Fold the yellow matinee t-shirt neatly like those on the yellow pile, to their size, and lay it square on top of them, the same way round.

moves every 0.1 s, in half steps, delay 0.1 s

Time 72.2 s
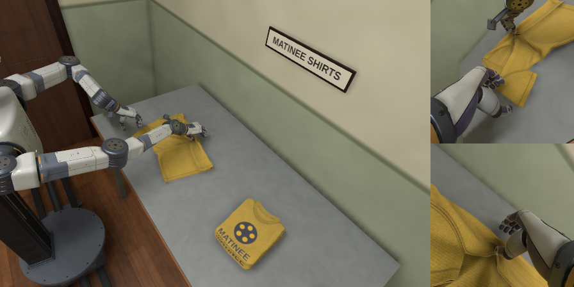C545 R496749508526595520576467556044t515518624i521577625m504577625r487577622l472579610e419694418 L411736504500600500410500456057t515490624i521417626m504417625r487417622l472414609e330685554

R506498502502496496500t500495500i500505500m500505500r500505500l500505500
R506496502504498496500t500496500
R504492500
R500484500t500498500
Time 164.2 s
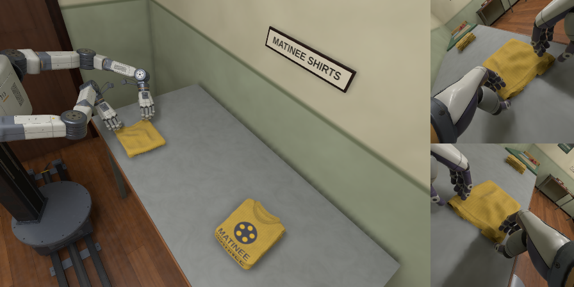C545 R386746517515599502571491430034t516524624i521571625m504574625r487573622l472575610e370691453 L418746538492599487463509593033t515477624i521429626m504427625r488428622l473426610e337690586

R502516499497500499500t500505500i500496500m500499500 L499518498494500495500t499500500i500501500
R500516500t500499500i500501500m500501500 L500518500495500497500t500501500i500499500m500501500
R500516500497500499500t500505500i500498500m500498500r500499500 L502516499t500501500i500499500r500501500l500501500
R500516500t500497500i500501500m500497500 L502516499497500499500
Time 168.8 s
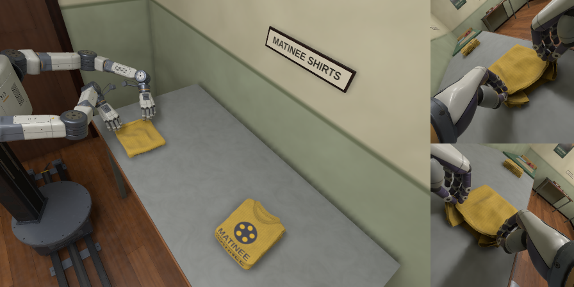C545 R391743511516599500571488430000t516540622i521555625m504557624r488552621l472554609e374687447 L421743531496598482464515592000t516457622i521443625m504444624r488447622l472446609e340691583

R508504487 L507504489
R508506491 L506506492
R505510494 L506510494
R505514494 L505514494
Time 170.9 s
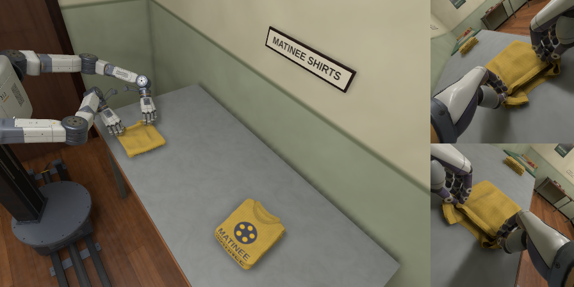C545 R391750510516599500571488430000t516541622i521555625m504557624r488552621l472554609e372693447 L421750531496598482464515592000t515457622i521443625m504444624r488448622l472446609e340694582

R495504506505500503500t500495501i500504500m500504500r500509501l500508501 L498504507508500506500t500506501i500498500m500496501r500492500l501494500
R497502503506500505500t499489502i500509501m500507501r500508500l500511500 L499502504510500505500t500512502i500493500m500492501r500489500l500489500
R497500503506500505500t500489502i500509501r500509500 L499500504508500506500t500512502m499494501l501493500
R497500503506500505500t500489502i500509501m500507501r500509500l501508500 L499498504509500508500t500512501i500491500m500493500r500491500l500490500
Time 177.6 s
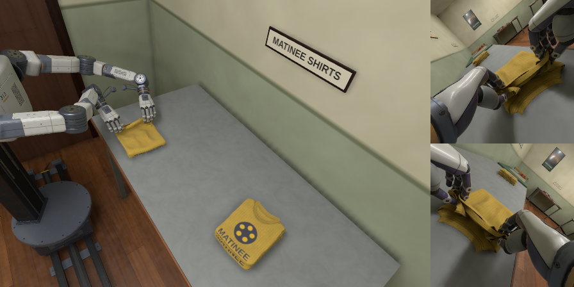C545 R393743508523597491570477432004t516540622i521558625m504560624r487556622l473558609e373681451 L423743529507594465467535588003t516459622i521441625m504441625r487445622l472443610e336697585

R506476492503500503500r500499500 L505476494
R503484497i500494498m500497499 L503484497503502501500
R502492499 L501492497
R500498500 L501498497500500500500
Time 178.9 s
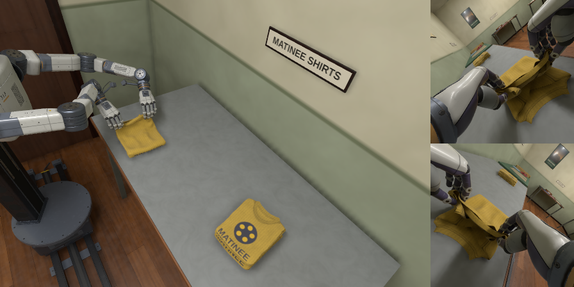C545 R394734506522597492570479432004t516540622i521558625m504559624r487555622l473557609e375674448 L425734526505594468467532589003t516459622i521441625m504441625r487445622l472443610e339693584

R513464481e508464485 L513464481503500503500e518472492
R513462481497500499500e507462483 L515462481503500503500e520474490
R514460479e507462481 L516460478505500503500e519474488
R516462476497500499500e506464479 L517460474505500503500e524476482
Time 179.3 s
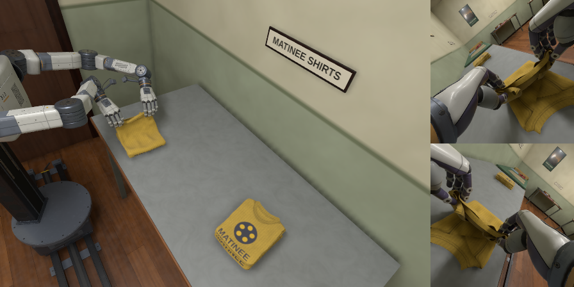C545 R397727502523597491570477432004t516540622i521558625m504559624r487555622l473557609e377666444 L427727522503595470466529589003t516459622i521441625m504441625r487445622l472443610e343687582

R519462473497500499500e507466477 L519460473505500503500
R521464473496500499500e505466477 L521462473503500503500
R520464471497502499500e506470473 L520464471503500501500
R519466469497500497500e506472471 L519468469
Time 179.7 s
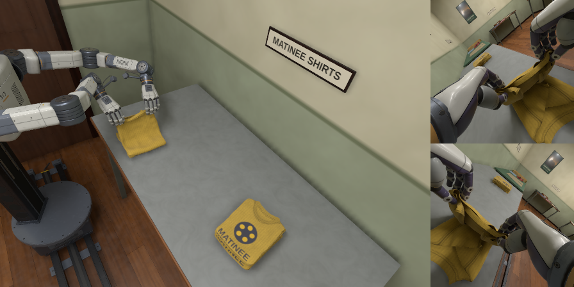C545 R401719496523597489570475433004t516540622i521558625m504559624r487555622l473557609e378659439 L431719516502596473465526590003t516459622i521441625m504441625r487445622l472443610e348682577

R521466468e506476471 L523466467
R523468467497500499500e504472467 L523468466
R525470465e501462470 L524468463497500499500
R524474463497500499500e497454471 L525474465
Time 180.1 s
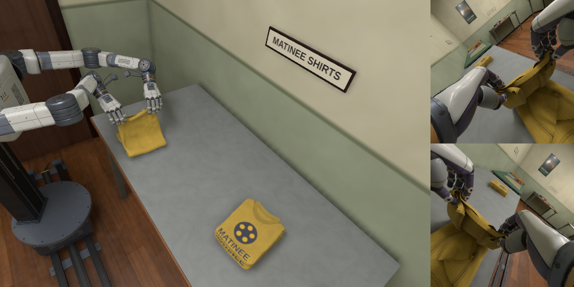C545 R406712489525596487569473433004t516540622i521558625m504559624r487555622l473557609e379653432 L436712509502596472466527590003t516459622i521441625m504441625r487445622l472443610e353679571

R524478463497500499500e494450475 L524478463497500497500
R524484463497500499500e493454477 L524486463
R525492465497500499500e491456480 L525492465497500499500
R525500465497500499500e493466483 L525498465497500499500
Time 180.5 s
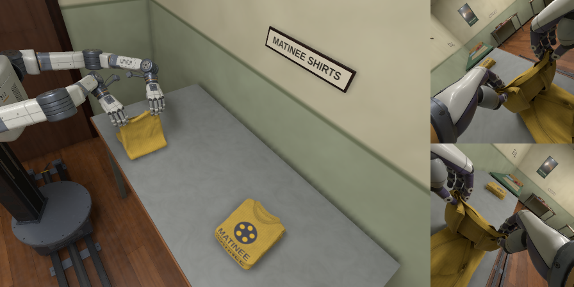C545 R411709481526596486569471434004t516540622i521558625m504559624r487555622l473557609e378643427 L441709501503596471466529590003t516459622i521441625m504441625r487445622l472443610e358677563

R525504467497500497500e497480482 L523504467497500497500
R523508467e502496479 L521508468497500497500
R519510469497500499500e502500480 L522512470
R518512471497500499500 L520512469497500499500
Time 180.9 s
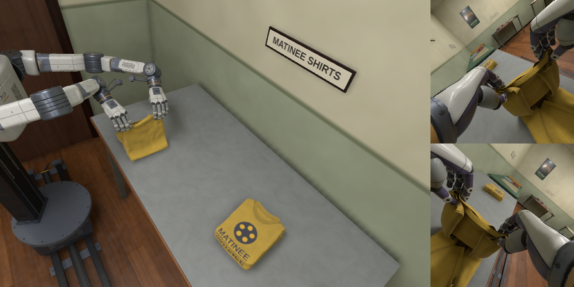C545 R416710474527595484569469434003t516540622i521558625m504559624r487555622l473557609e378641423 L446710494504595469466531589003t516459622i521441625m504441625r487445622l472443610e361677555

R518514471497500499500 L519512473497500497500
R517516474497500499500 L517514476
R514514479497500499500 L516516478
R514512483 L511514482499498498500
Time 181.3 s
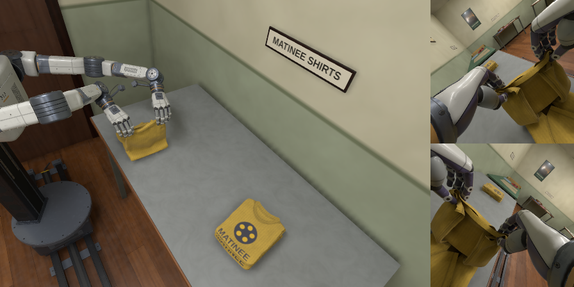C545 R420713468528594482568467435003t516540622i521558625m504559624r487555622l473557609e378642419 L450713489505594467467533589003t516459622i521441625m504441625r487445622l472443610e364678547

R507508489499500498500 L505508490
L501504497
hold
hold
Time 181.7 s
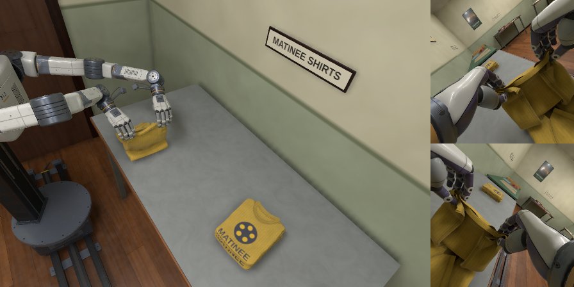C545 R420714467529594482568467435003t516540622i521558625m504559624r487555622l473557609e379643418 L450714488506594467466533588003t516459622i521441625m504441625r487445622l472443610e364679546

hold
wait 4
B497505500
B491516500
B486527500
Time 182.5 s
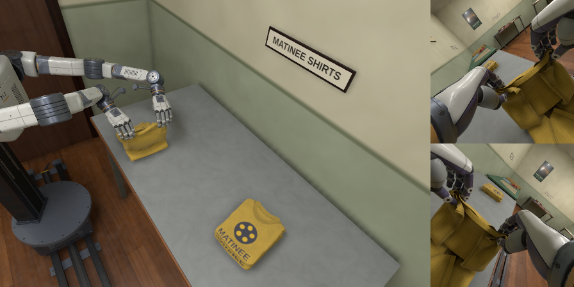C545 R420714468529594482568467435003t516540622i521558625m504559624r487555622l473557609e377643421 L450715488506594467466533588003t516459622i521441625m504441625r487445622l472443610e362679548

B485528500
B490519501
hold
hold
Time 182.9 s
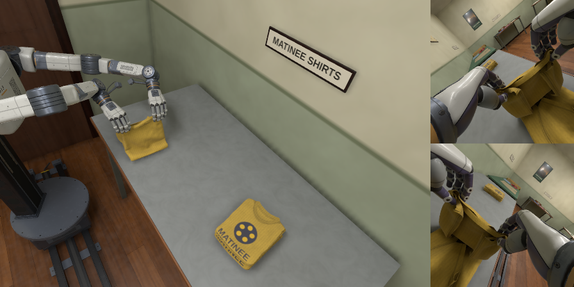C545 R412713479529594481568466435003t516540622i521558625m504559624r487555622l473557609e371643429 L442713500507594466466534588003t516459622i521441625m504441625r487445622l472443610e356679557

L507506489501502502500
hold
hold
L497496505
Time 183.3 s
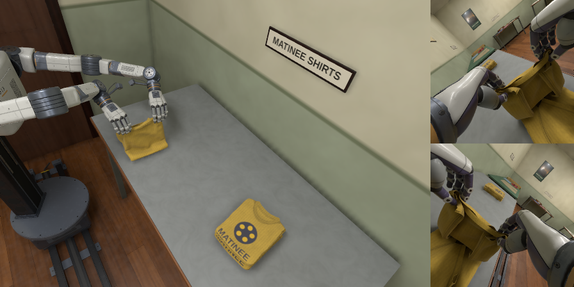C545 R414714476529594482568467435003t516540622i521558625m504559624r487555622l473557609e372643428 L444714497506594467467533588003t516459622i521441625m504441625r487445622l472443610e357679555

hold
hold
hold
hold
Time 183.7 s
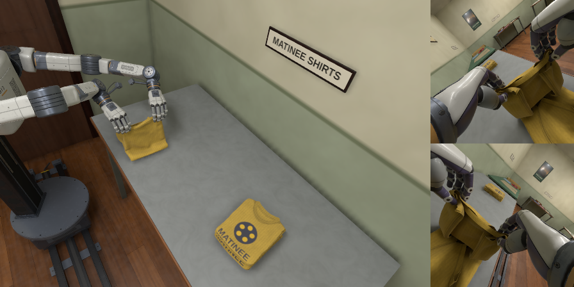C545 R414714477529594482568467435003t516540622i521558625m504559624r487555622l473557609e372643428 L444714497506594467467533588003t516459622i521441625m504441625r487445622l472443610e357679555

R494502508 L496502508
R492504513501500502500 L493504511503500501500
R488508516503500501500 L488508516
R487510519503500501500 L487510519503500501500
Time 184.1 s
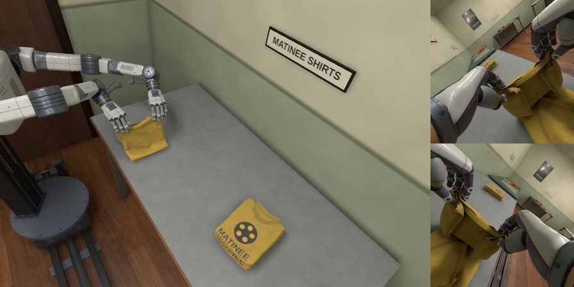C545 R412715479528594482568467435003t516540622i521558625m504559624r487555622l473557609e372643430 L442715499505594467467532589003t516459622i521441625m504441625r487445622l472443610e356680558

R486512521503500501500 L486512521503500501500
R486512523503500503500 L486512521503500501500
R484516524 L484516524503500503500
R482518524503500503500 L485518526503500503500
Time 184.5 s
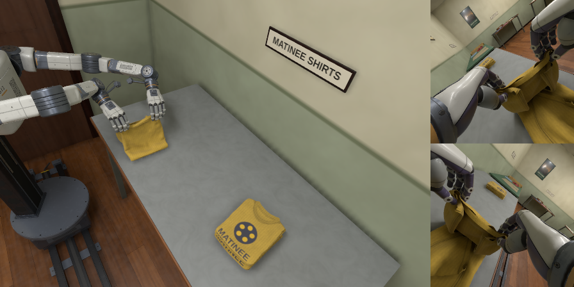C545 R409717483527595484569470434003t516540622i521558625m504559624r487555622l473557609e372646433 L439717503505595469466531589003t516459622i521441625m504441625r487445622l472443610e354681564

R481520525 L483520526503500503500
R483520526503500503500 L483522526503500503500
R482524529505500503500 L483524526503500503500
R481528527505500503500e500518525 L481526527505500503500
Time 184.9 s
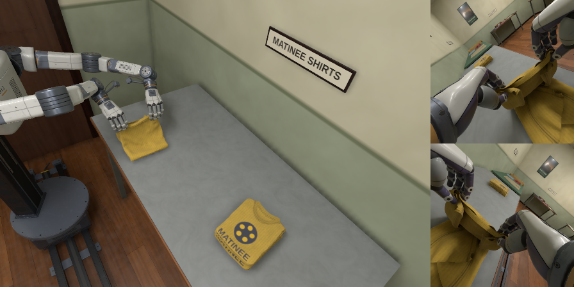C545 R406721489525596486569472433003t516540622i521558625m504559624r487555622l473557609e373650438 L436721509503596471466528590003t516459622i521441625m504441625r487445622l472443610e351684569

R481532527505500503500 L481532527505500503500
R483534526e502534520 L481536527503500503500
R482540529503500503500e505552515 L482538529503500503500
R483542526505500503500e505562511 L483540526505500503500
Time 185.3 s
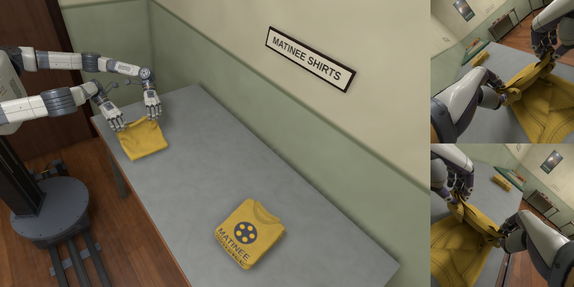C545 R402728495524597489570475433003t516540622i521558625m504559624r487555622l473557609e373657442 L432728515501597474465524590003t516459622i521441625m504441625r487445622l472443610e348687574

R485540526505500503500e503560510 L485540526505500503500
R484538522505500503500e500560508 L484538522503500503500e490506516
R486536521e500558506 L486536521503500503500e491506511
R487532519504500501500e497554505 L490530520
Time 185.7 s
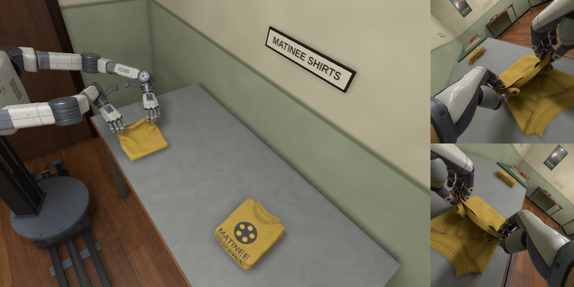C545 R398737500521597492570479432004t516540622i521558625m504559624r487555622l473557609e373669444 L429737520499597477464521591003t516459622i521441625m504441625r487445622l472443610e346689578

R488532516504500501500t501508497e496556501 L488532516503500503500
R490528514503500503500e495552504 L490528514505500503500
R492526513503500503500e494544502 L490528514
R492524513e494534506 L492526513503500501500
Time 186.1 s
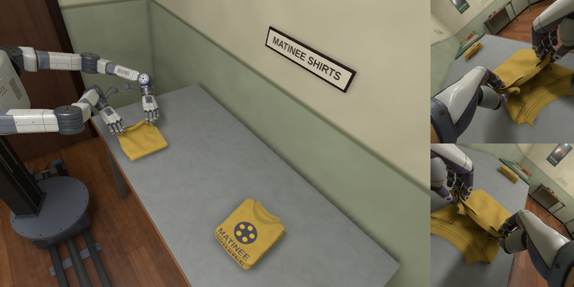C545 R396743503520598494570482431003t516540622i521558625m504559624r487555622l473557609e372680445 L426743524497598480464518592003t516459622i521441625m504441625r487445622l472443610e344692579

R493522511503500501500e494530506 L493522511503500501500
R494520508503500501500e494528502 L494518508
R496518508e494528500 L496518508503500501500
R495514506e494526500 L497514505
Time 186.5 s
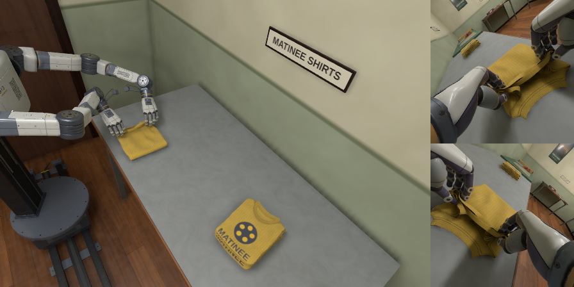C545 R395748505519598496570484431004t516540622i521558625m504559624r487555622l473557609e371686445 L425747526497598481464517592003t516459622i521441625m504441625r487445622l472443610e343693579

R497508503502500499500 L499508503m500503499
hold
hold
Li500507498r500501499
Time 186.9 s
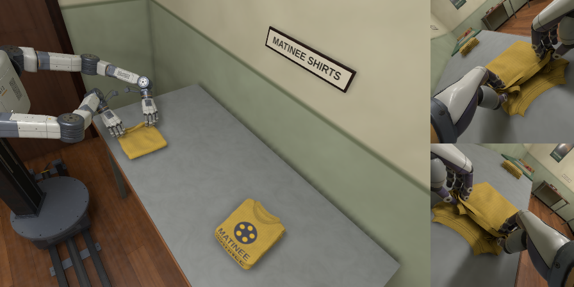C545 R394749506519598497570484431004t516540622i521558625m504559624r487555622l473557609e370688445 L425749527496598482464516592003t516459622i521441625m504442624r487445622l472443610e343693579

hold
R499498503501500502500t500504499i500496499m501499500r500501500l500501500 L499496503501500502500t500495499i500505499m501501500r500499500l500499500
R497496503t500496501i500501500m500502501r500505500l499506500e497512499 L497494505t499504501i500499500m500497501r500494500l500494500
R495494504t499491502i500505501m500504501r500508500l500507500e497516497 L497494505503500501500t499509502i500496500m500495501r500491500l501493500
R495496504503500501500t499489502i500508501m500506501r500509500l500509500e497514497 L497498505t499511501i500494500m500494500r500491500l500492500
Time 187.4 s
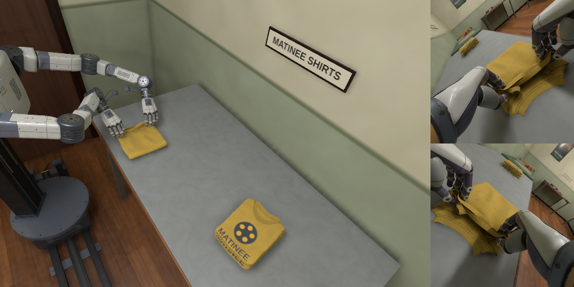C545 R393748507518598497570485431009t515536623i521560625m504561625r487559622l472562609e370690445 L424748527495598482464515592009t515463624i521440625m504439625r487441621l472439610e343693580

R497496503t500491501m500505500r500507500e499508496 L499498504503500501500t500510501i500494500m500495500r500493500l500493500
R497498503t500494500i500505500m500504500r500505500l500505500 L497498505t500506500m500496500r500495500l500494500
R497498503503500501500t500496500i500503500m500503500r500504500l500504500 L497496503503500501500t500504500i500496500m500496500r500496500l500495500
R497496505t500496500i500504500m500504500r500504500l500505500 L497496505t500505500i500495500m500495500r500495500l500495500
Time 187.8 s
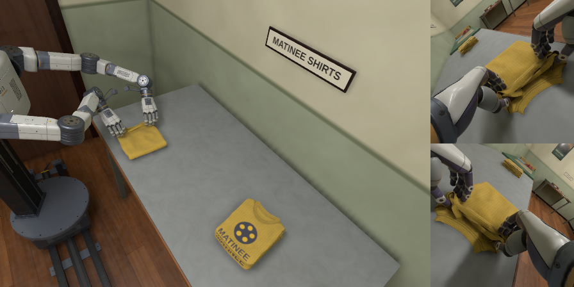C545 R393748507517598499571487430025t515527624i521567626m504567625r487567622l473569609e370691445 L424748528495599484464513592024t515473624i521434625m504434625r487433621l472431610e343692580

R497496503t500496500m500504500r500504500l500504500 L499496504503500501500t500504500
R497496503501500502500t500496500i500504500m500505500r500504500l500505500 L499496504t500505500i500495500m500495500r500495500l500495500
Rt500496500i500504500r500504500 L499496504501500502500
R499498504503500501500t500495500i500505500m500504500r500505500l500505500 L497498505501500502500t500505500i500495500m500495500r500495500l500495500
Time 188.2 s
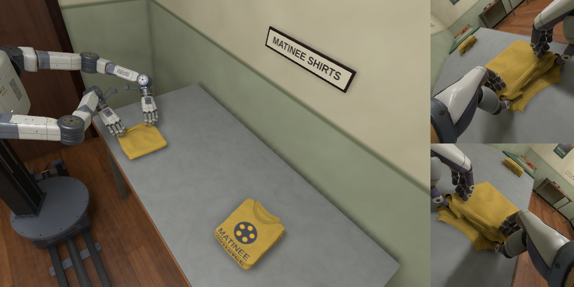C545 R392747508516599500571488430034t515522624i521572626m504572625r487572622l472574609e370691445 L423747529494599485464512592035t515478624i521428625m504428625r487427621l472425610e343691581

R497498505m500503500 L497498505503500501500i500497500r500497500
R495498504503500501500t500495500i500504500m500505500r500504500l500504500 L497500505t500505500i500495500m500495500r500495500l500495500
R495500504i500503500r500503500l500503500 L497500505503500501500i500497500r500497500
R497500503503500501500t500495500i500504500m500505500r500504500l500504500 L497500503t500505500i500495500m500495500r500495500l500495499
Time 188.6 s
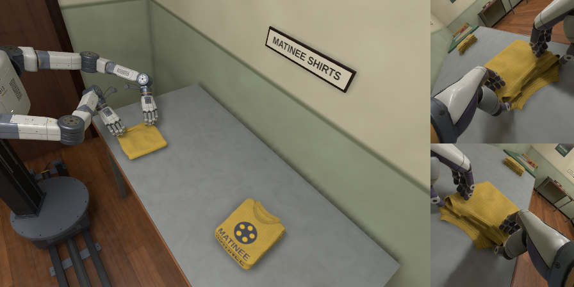C545 R391747509515599501571490430045t515517624i521577626m504577626r487577622l472579609e370691445 L423747530493599487463510593045t515483624i521423625m504423625r487422621l472420610e343691581

Ri500504500r500504500l500504500 L497500503i500497500m500497500r500497500
R499500503 L499500503503500501500
R499500503501500502500 L499500503
hold
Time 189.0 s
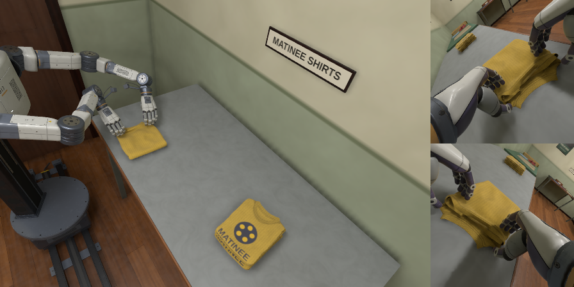C545 R391747510515599502571491430051t514514624i521580626m504580626r487581622l472583609e370691445 L422747531492599488463508593052t515486624i521420625m504420625r487419621l472417609e343690582

hold
hold
R501500497499500498500l500499500 L501500497498500501500l500501500
R505502494501502496500t501501500i500499500m500499500r500499500 L503500495496498501500t500499500i500501500m500501500r500501500
R506502494501504496500 L502502493496496501500
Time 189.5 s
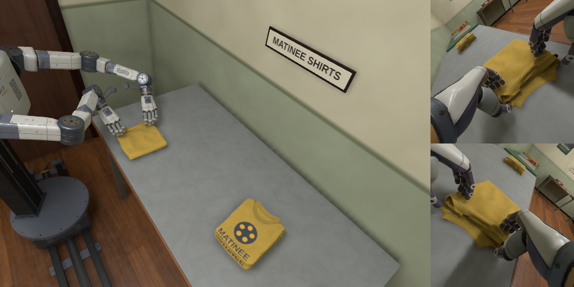C545 R391747509516599502570490430051t515514624i521580626m504580626r487581622l472582609e370691445 L422747531492599487463509592052t515486624i521420625m504420625r487419621l472417609e343691581

R508502493501506496500r500498500l500499500 L503502495496494501500r500502500l500502500
R506502494499506496500t500501500i500499500m500499500 L503502495496494501500t501494500i500503500m500501500r500501500
R505504496499506496500 L503502497496494501500t500499500i500501500
R503506497501506496500 L501506497496494501500
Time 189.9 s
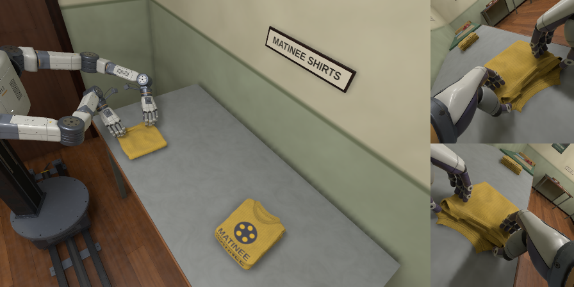C545 R393747508519598501567488427049t515515624i521579626m504579626r487579622l472581609e370692445 L423747529491598484459512590046t515483624i521422625m504421625r487421621l472419609e343692581

R502508499 L500508500
R500510500499502498500 L500512500498498501500
R498512501 L500514500
R498516501500502500500 L500516500500498500500
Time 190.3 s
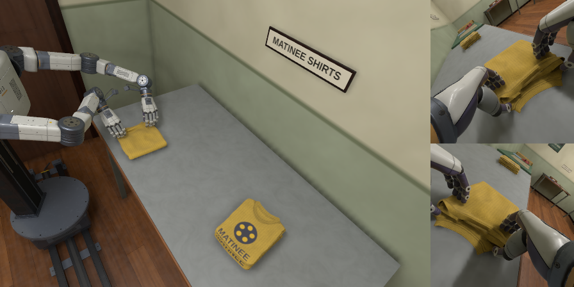C545 R393749508520598501565487425049t515515624i521579626m504579626r487579622l472581609e369693445 L423749529491598482457513589048t515484624i521422625m504421625r487421621l472419609e342693581

R500516500500502500500 L501516502500498500500
R500514500 L500514500
R500512500 L500512500
R500510500 L500508500
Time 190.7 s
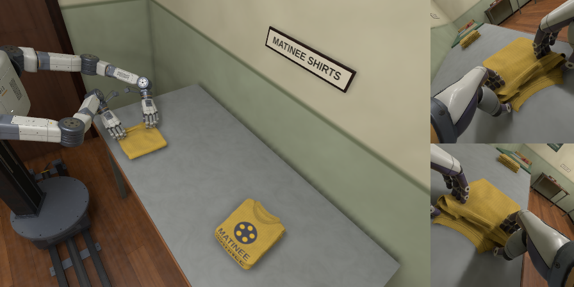C545 R393752508521598501565487425049t515515624i521579626m504579625r487579622l472581609e368695446 L423752529491598482456513589048t515484624i521422625m504421625r487421621l472419609e342695580

hold
R500506500
Rm500499500
Rr500497500l500496500 Lr500505500l500504500
R498506501498500501500t500506500i500496500m500498500r500494500l500494500 L499504503500500500500t500494500i500503500m500502500r500506500l500506500
R499506503t500511499i500494499m500497500 L499504504497500499500t501488499i500506500m500503500
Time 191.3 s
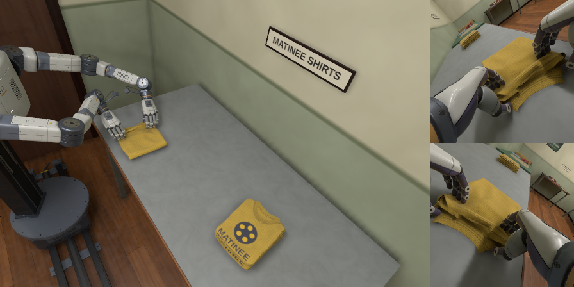C545 R393752508521598501565487425049t515515624i521579626m504579625r487578622l472579609e368695446 L423752529492598482456513589048t515485624i521422625m504421625r487423622l472421609e342695581

R499506504498500501500t500515498i500492499m500495500 L498504507t501485498i500508499m500504499
R499506504498498501500t501513497i500492498m500494499r500497499l500497500 L498504507499502498500t501487498i500508499m500505500r500504500l501503500
R497504505496498501500t501510498i500493499m500493499r500496499l500496500 L497504505499502498500t500490498i500507499m500506499r500506500l501504500
R495504506496498501500t500506499i500494499m500494499r500495500l500495500 L497504503499502498500i500506499m500506499r500506500l500505500
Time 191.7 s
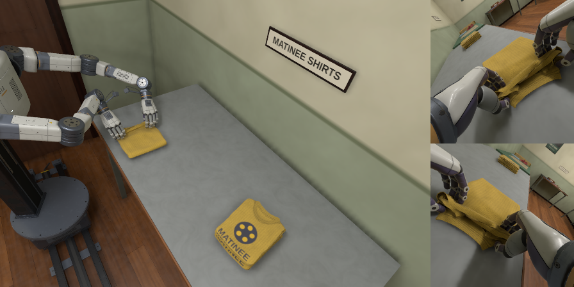C545 R393752508521598499565485426028t516530622i521570624m504576625r487572622l472574609e368695448 L423752530493598480457515589027t516470623i521430625m504425625r487427622l472426609e341696582

R495504506497498499500t500504500m500495500 L497502505499502498500t500495499i500505499m500506499r500505500l500505500
R497504505497496499500t500504500i500496500m500495500r500496500l500497500 L497502505499502496500m500505500r500505500l500504500
R497504505t500504499i500496500m500495500r500497500l500497500 L497504505497504497500t500497500i500503500l500503500
R497504505496498501500t500504499i500496500m500495500r500497500l500497500 L497504505m500503500r500504500l500503500
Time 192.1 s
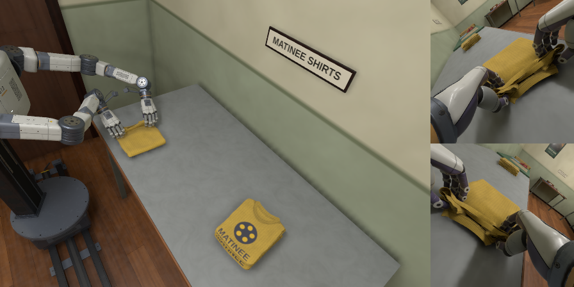C545 R392752509522598496566483427019t516535622i521566624m504571624r487567622l472570609e367695449 L422752531495598479459517590017t516465622i521435624m504431624r487433622l473432609e340696583

Rt499501500r500497500l500496500 Lt499501500m500502500
Rt499498501i500499500r500497500 L499504503500500500500t499503501i500501501r500504500l500503500
Rt499497501m500497500r500497500l500497500 Lt499504501i500500501m500501501
Rt499496501i500501500 Lt499504502i500499501
